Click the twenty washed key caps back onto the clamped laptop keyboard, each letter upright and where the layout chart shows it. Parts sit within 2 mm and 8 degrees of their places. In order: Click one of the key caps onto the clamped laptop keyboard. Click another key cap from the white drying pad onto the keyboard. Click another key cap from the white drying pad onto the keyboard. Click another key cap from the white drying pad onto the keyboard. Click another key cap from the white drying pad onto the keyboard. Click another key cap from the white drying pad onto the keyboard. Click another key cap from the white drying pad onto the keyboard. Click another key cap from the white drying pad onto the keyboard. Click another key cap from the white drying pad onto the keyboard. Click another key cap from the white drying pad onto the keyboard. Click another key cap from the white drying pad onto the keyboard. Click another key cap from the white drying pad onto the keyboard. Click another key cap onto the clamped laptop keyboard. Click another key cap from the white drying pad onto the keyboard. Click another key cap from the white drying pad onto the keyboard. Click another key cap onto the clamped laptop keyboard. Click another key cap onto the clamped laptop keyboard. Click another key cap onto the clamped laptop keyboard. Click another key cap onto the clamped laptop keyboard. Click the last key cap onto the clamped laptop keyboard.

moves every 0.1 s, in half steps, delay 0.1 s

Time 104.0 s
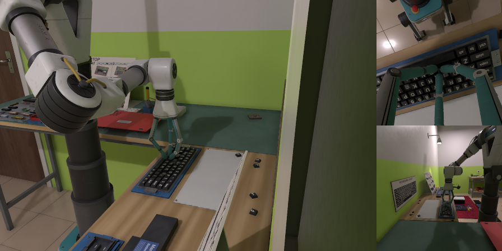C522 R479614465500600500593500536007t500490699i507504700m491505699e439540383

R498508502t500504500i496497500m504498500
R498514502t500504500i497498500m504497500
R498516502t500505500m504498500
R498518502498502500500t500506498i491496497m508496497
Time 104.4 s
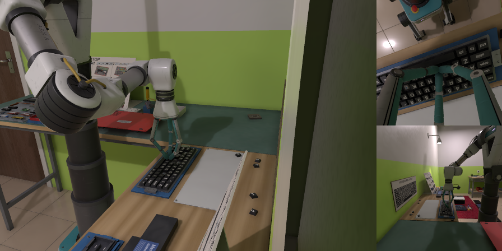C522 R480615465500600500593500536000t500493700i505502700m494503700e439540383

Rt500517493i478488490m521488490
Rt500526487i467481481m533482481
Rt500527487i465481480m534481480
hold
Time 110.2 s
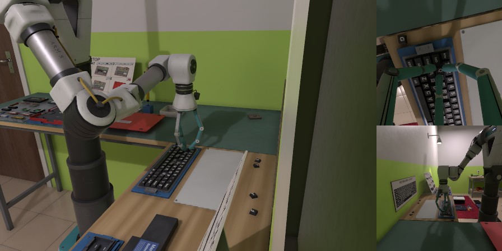C522 R494614479500600500546500411014t500486699i512507699m489506699e439556408

hold
hold
hold
Rt500502500i499498500m501500500
Rt500499500i500500501m500500501
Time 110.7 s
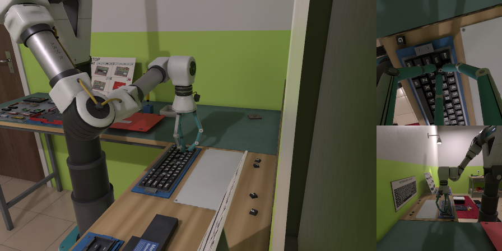C522 R494615479500600500544500410014t500486699i512507699m489506699e438556409

Ri501501500m499500500
Rt500498500i502501500m499501500
Rt500498500m498501500
Rt500497500i503501500m497502500
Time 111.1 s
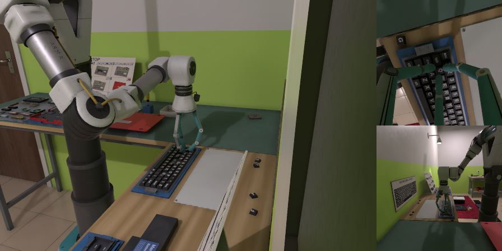C522 R494615479500600500544500410016t500484699i513507700m488506699e438556409

Ri503502500
hold
R498498500t500505500i495498500m504498500
R500494500t500505500i495497500m504498500
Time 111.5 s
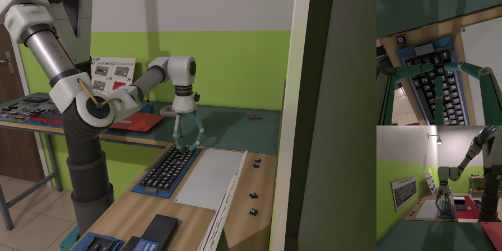C522 R494615479500600500544500410023t500481699i516509700m486508699e438556409

R500492498t500505500i495497500m504498500
R500492500t500505500i495497500m504498500
Rt500505500m504498500
Rt500505500i495497500m504498500
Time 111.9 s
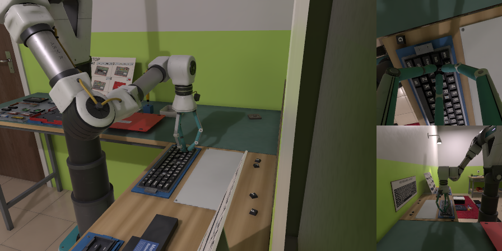C522 R494614479500600500544500410009t500488699i509505700m491506699e438556409

R498502502t500505500i495497500m504498500
R498510502t500505500m504498500
R498514502t500501500i498499499m501499500
R498518502t500505498i492495497m506496497
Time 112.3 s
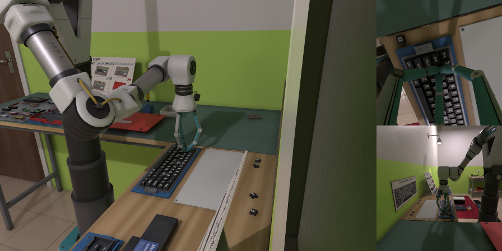C522 R494614479500600500544500410000t500494700i505503700m494504700e438556409

R498520502t500514494i481489491m518490492
Rt500524489i470482483m529483484
Rt500527487i466480480m534481481
hold
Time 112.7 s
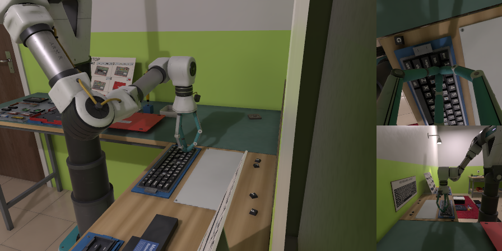C522 R495615479501600500544499410000t500496698i503503698m495502698e438556409

hold
R496494500t500522490i471482484m529484484e505494491
R504474500500496502500t500506496i488492493m512494493
R529464493500488502500t500487501i509504500m492505500
R563458487500476500500t500481502i517509501m485509502
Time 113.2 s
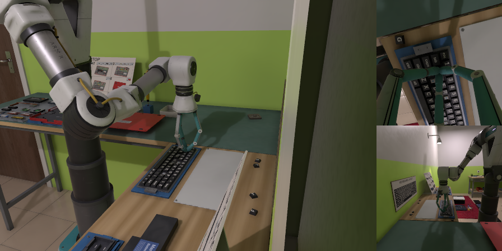C522 R495614479500600500545500411000t500494698i504502698m495502698e438556408

R596470479500466500500t500484502m486509502
R620482474500458500500
R632492472500452500500e579436505
R638494472500450500500e580432511
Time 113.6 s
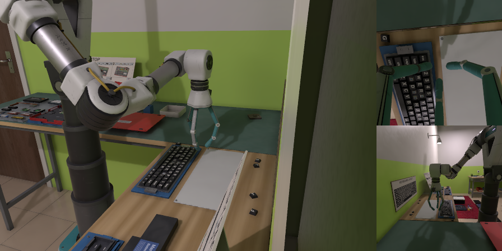C522 R510610475500600500561500420033t500477700i520511699m481511699e447550408

R639496469500450498500e579430517
R639498469502450498500e574432528
R639502467502450498500e571432540
R635508470502450498500e569434554
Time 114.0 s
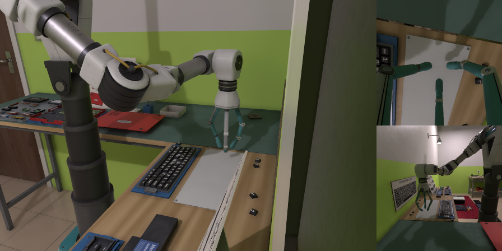C522 R532610470499600500580501440033t500477699i520511700m480511699e460539411

R625516471500454498500e562438565
R608522475500460498500
R579526483500472498500
R549526490500482496500
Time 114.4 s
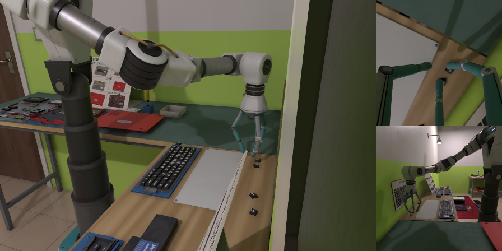C522 R552613465499600500592501461033t500477699i520511700m480511699e471529421

R524520495500490496500
hold
hold
hold
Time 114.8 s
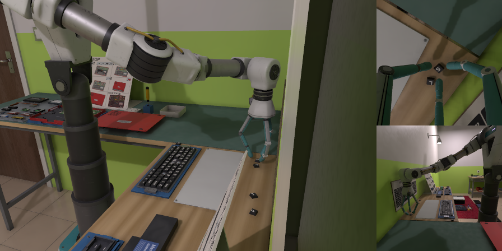C522 R557616464500600500594500467033t500477699i520511700m480511699e473526427

hold
hold
R498510502t500506500i495497500m504497500
R498522500t500511500i491495500m509495500
R496522502t500503499i496498499m504498499
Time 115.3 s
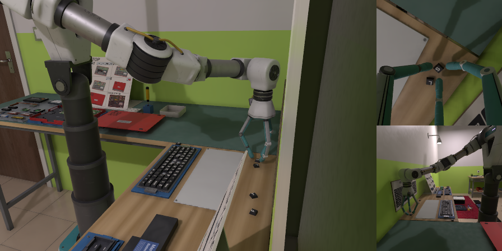C522 R557617464500600500594500467026t500481700i517510700m483510699e473526427

Rt500501500i499500500m501500500
Rt500503500i498499500m502499500
Rt500503500i497498500m503498500
Ri497498499
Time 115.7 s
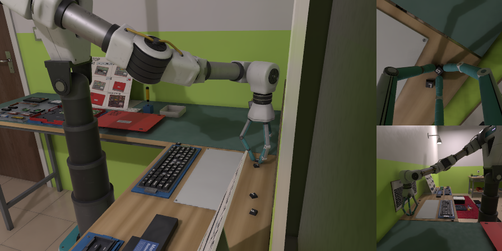C522 R557619464501600500594500467016t500486699i513508699m487508699e473527429

Rt500502499i497498499m503498499
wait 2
R494484503500496500500
R490468503500488502500
R472458505500464500500
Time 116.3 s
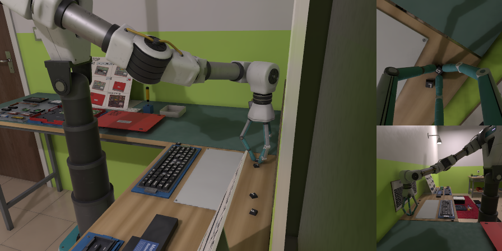C522 R557619464501600500595500467015t500486699i512507699m488507699e473527429

R451458508498434500500
R427464513498402500500e482498418
R411466515498378500500
R401472516500366502500
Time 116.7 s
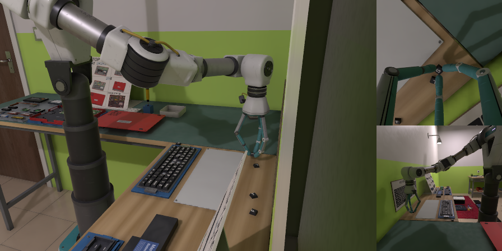C522 R552614465501600500599499489015t500486699i512507699m488507699e471528419

R397480518500360502500
R395488518500358502500
R395492518498356502500e485480437
R395496518498356502500e487474441
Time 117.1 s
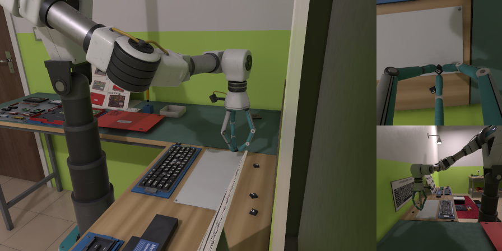C522 R535609467501600500576499565014t500486699i512507699m488507699e467527406

R397498518498356502500
R397500518498358502500
R397498518498358502500
R395498518498356502500
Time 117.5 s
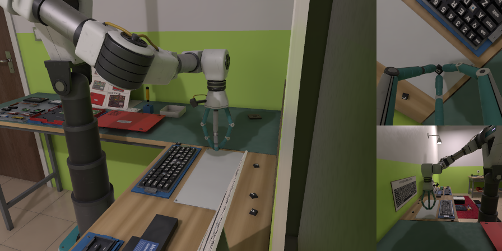C522 R519609470501600500507500600014t500486699i512507699m488507699e465523397

R397498518500356502500
R397502518500356502500
R399506516500360502500e503466477
R405512515498370502500
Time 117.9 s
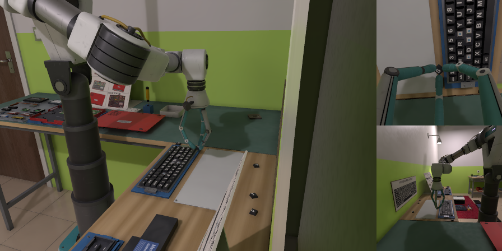C522 R503609472501600500434501575014t500486699i512507699m488507699e464519391

R417520514498388502500
R441526511500420502500
R465528508500452502500
hold
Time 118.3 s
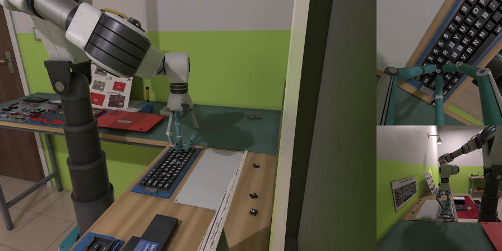C522 R491612474501600500403501526014t500486699i512507699m488507699e465515390

hold
R498502502
R498500502500498500500
R498500502
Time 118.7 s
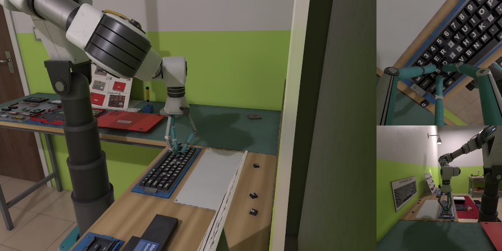C522 R488615475500600500401500511014t500486699i512507699m488507699e465516390

hold
hold
Rt500501500i499500500m501499500
Rt500501500i500500501m500500501
Rt500499500i501500500m499500500
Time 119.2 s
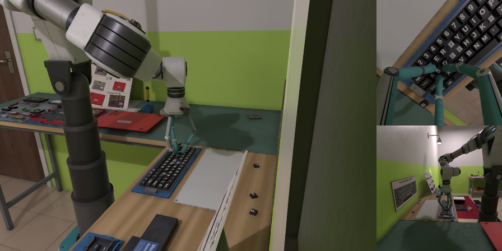C522 R488615475500600500401500510015t500486699i512507699m488507699e465516390

Rt500498500i501501500m499501500
Rt500497500i502501499m498501499
Ri503502500
Rt500498500m498501500
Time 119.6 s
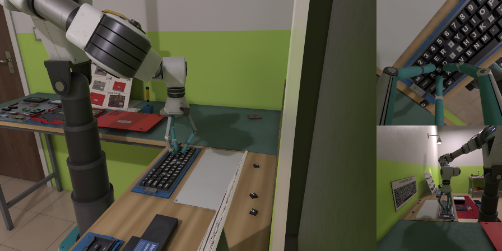C522 R488615475500600500401500510018t500484699i513508699m486508699e465516390

Rt500498500
R498496502t500504501i496498501m503499501
R498494502t500504500i496498500
R500492502t500505500i495497500m504498500
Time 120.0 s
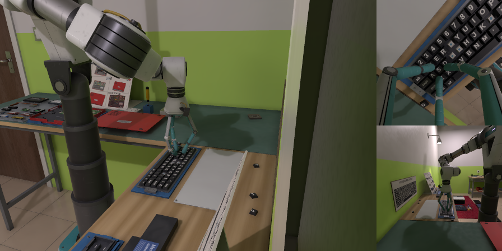C522 R488615475500600500401500510018t500485700i513508700m486508700e465516390

R500492502t500505500i495497500m505497500
hold
R498498502t500505500i495497500m504497500
R498502502t500505500i495497500m505497500
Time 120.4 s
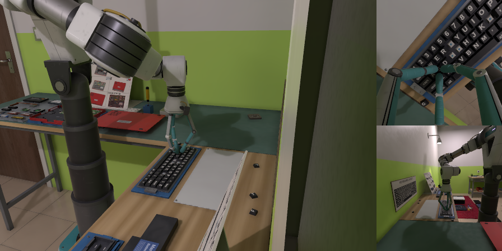C522 R488614475500600500401500510006t500491700i508505700m492505700e465515390

R498510502t500505500i495497500m505497500
R498514502t500501499i498499499m502499499
R498516502t500506498i493495497m507496497
R498518502i492495497
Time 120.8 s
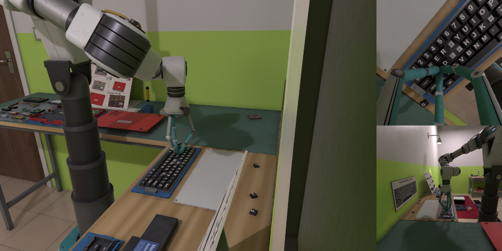C522 R488615475500600500401500510000t500494699i505503700m494503700e465516390

Rt500509497i487493495m512493495
R498516500t500519492i475486488m524486488
Rt500527487i465479480m534480480
hold
hold
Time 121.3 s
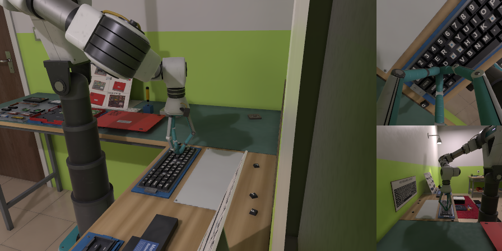C522 R488615475500600500401500510000t500497698i504503698m496503698e465516391

R500492500500502500500i467480482m532481482
R506474497500506500500t500515493i478486489m522487489
R533462492500518500500t500496498i499499497m501499497
R566456482500534500500t500482501i515508500m486508501
R601470472500552500500t500482502i516509501m485509501
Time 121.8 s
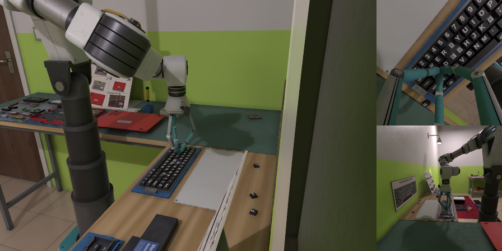C522 R489614474500600500401500512000t500496698i504503699m496503698e465515390

R625484465500564500500
R638492461498570500500m495503501
R642496461498572500500
R644496461500574500500
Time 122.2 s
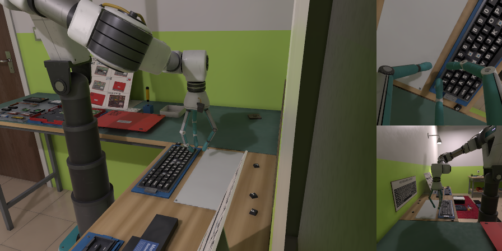C522 R507609469500600500410500543032t500477700i520511699m481511699e466513391

R644498459500576498500
R644504459500576498500e528500553
R642512459500574498500
R633518464500566498500
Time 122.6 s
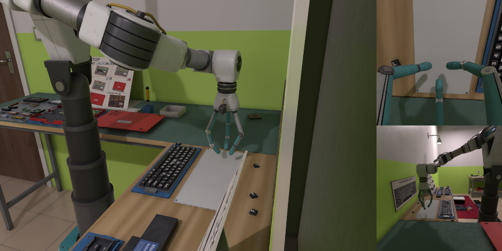C522 R530610462499600500435499576033t500477700i520511699m480512700e470513397

R615524468500558498500
R582526478498542498500
R551528486498528498500
R523518493
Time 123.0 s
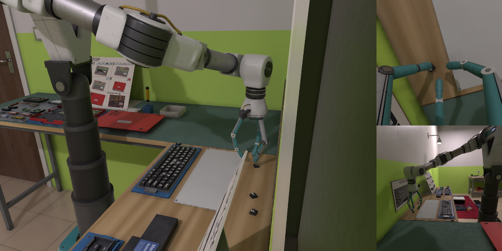C522 R550613457499600501463499593033t500477700i520511699m480512700e475514410

R510510497
hold
hold
R498498502500500498500
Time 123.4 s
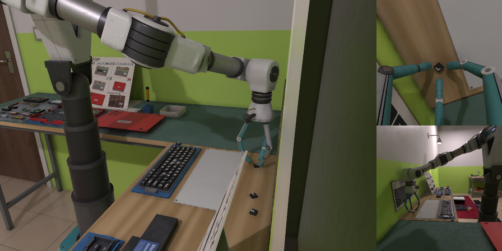C522 R553616456499600500469500595033t500477700i520511699m480512700e476516414

hold
hold
hold
R500510502t500506500i496498500m505497500
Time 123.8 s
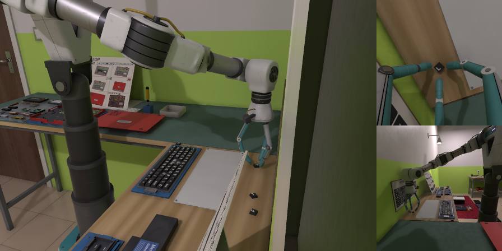C522 R553616456500600500469500595033t500477700i520511699m480512700e476516413

R500522502t500511500i491495500m509495500
R500522502t500503499i496498499m504498499
R498514502t500501500i499500500m501499500
Rt500503500i498499500m502499500
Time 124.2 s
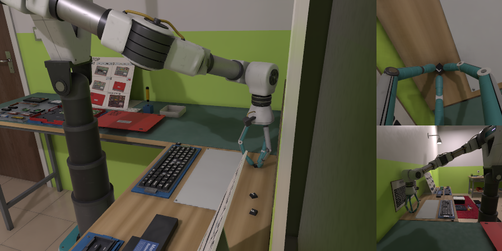C522 R554619456500600500469500595018t500485699i513508699m487508699e475517415

Rt500504500i497498500m503498500
Rm503498499
Rt500502499i497498499m504498499
hold
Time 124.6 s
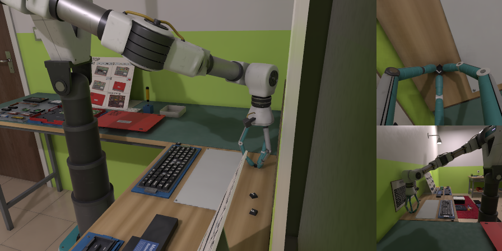C522 R554619456500600500469500595015t500486699i513507699m488507699e475517415

hold
R494486501500498500500
R486472500500494500500
R461460495500484500500
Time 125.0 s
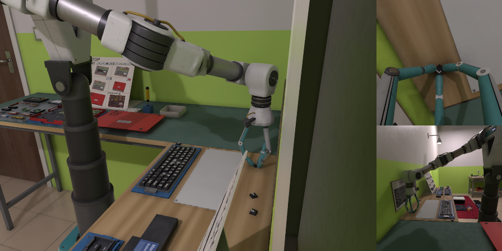C522 R553619456500600500469500595014t500487699i512507699m488507699e475517415

R430458490500470500500e478476412
R395460484500456500500
R371462481500444500500
R357470479500438502500
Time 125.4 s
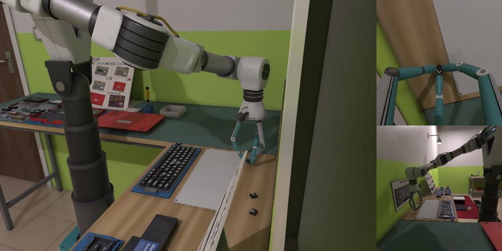C522 R545613454501600500456500590014t500487699i512507699m488507699e472514403

R351476479500436502500
R351486479498434502500
R351490479500434502500e439482413
R351496479500434502500
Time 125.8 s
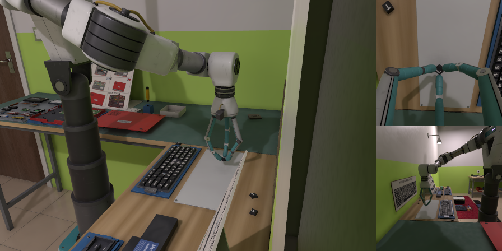C522 R523609450501600500429501570014t500487699i512507699m488507699e463512384

R351498479500436502500
R351502479498436502500
R353506481498436502500
R365514482500442502500
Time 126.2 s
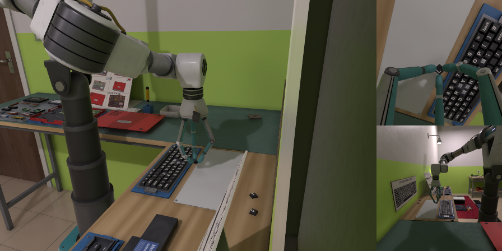C522 R499609447501600500409501540014t500487699i512507699m488507699e453509372

R384522486500450502500
R416528490500464502500
R449528496500478502500
hold
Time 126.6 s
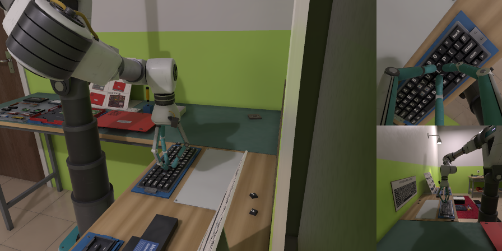C522 R480612444501600500401501512014t500487699i512507699m488507699e444510365

R492510501
hold
hold
Rt500501500i497499499m502497499
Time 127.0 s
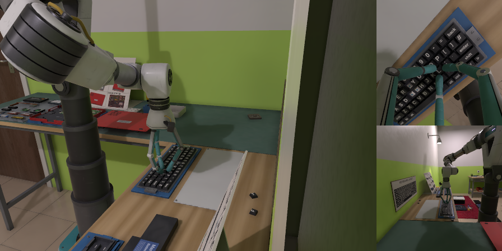C522 R477615443500600500400500508014t500487699i512507699m488507699e443511365

R498498502
Ri498500500m501499500
Rt500501500i501500500m501501500
Rt500499500i501500500m500501500
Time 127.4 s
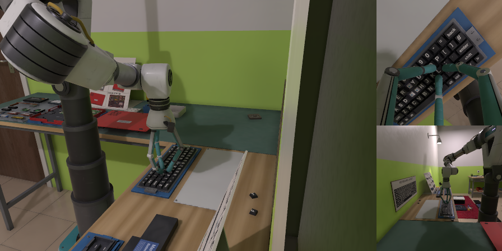C522 R477615443500600500400500508015t500486699i512507699m488506699e443511365

Rt500498500i502501500m499501500
Rt500497500i502501500m498501500
Rt500497500i502501500m497502500
Ri502501500
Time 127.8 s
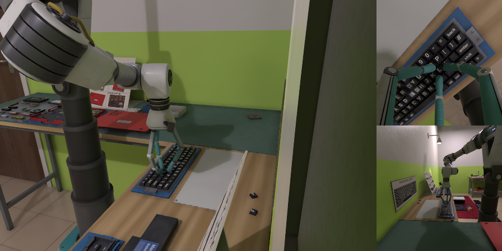C522 R477615443500600500400500508019t500484699i514508699m487508700e443511365

Rt500498500m498501500
Rt500502500i498499500m503498500
R498496502t500504500i496498500m504497500
R498494502t500504500m504497500
R498492500t500504500i496498500m504498500
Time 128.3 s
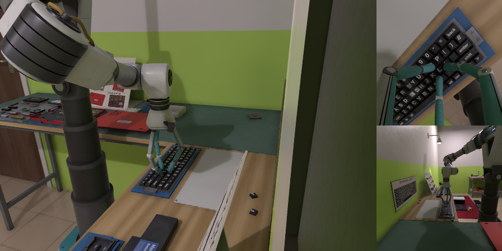C522 R477615443500600500400500508018t500484699i514508699m487507700e443511365

R498492500t500504500i496498500m504498500
R498496502t500504500m504498500
R498500502t500504500i496498500m504498500
R498506502t500504500m504498500
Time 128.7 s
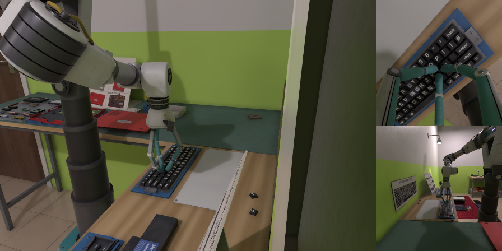C522 R477614443500600500400500508008t500489699i509505699m491505700e442511364

R498512502t500504500i496498500m504498500
R498514502t500504500i496498500m504498500
R498516502t500504500
R498516502t500500499i496498500
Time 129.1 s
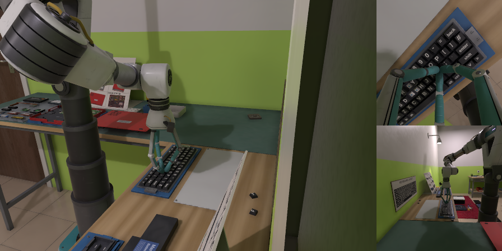C522 R477615443500600500400500508000t500493700i506503699m495503700e442511365

Rt500508497i491495496m510494496
hold
Rm509494496
hold
